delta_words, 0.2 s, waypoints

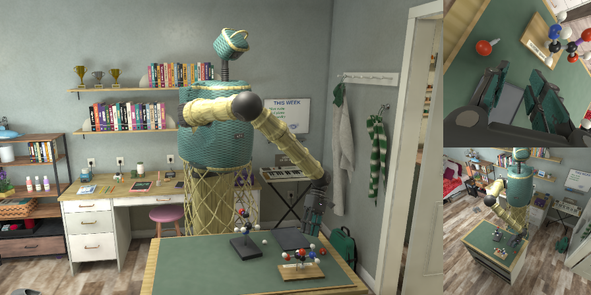R 363 664 1164, -29 85 -44, -83 -45 -33, 36. Camera 769, 0 25 97, 100 1 0

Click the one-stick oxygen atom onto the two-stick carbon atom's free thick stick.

R right 30 down 10 near 15 tipnear 3 cw 14 tipright 10
